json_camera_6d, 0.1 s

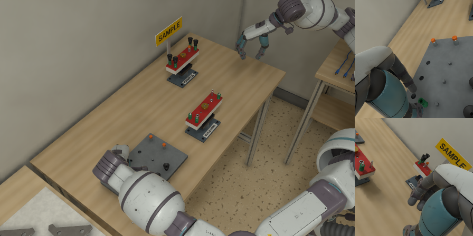R 316 -273 1421, 0 66 75, -98 -14 13, 40, tips 22 27 153, 34 88 155, 9 89 154. L -194 194 1231, 0 62 78, 14 77 -62, 12, tips 21 -35 153, 23 -81 155, 8 -54 93. Camera 1123, 0 -66 -75
{"right": {"position": [0.316, -0.273, 1.421], "rotation": [-0.191, 0.734, -0.651, -0.982, -0.140, 0.130], "gripper": 0.040, "thumb": [0.022, 0.027, 0.153], "index": [0.034, 0.088, 0.155], "middle": [0.009, 0.089, 0.154]}, "left": {"position": [-0.194, 0.194, 1.231], "rotation": [0.990, -0.110, 0.090, 0.142, 0.774, -0.617], "gripper": 0.012, "thumb": [0.021, -0.035, 0.153], "index": [0.023, -0.081, 0.155], "middle": [0.008, -0.054, 0.093]}}

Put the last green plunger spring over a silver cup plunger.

{"right": {"position": [0.317, -0.273, 1.421], "rotation": [-0.191, 0.734, -0.652, -0.982, -0.140, 0.130], "gripper": 0.041, "thumb": [0.022, 0.028, 0.153], "index": [0.034, 0.088, 0.155], "middle": [0.009, 0.089, 0.155]}, "left": {"position": [-0.194, 0.197, 1.233], "rotation": [0.990, -0.107, 0.095, 0.143, 0.772, -0.619], "gripper": 0.012, "thumb": [0.021, -0.035, 0.153], "index": [0.023, -0.081, 0.155], "middle": [0.008, -0.054, 0.093]}}
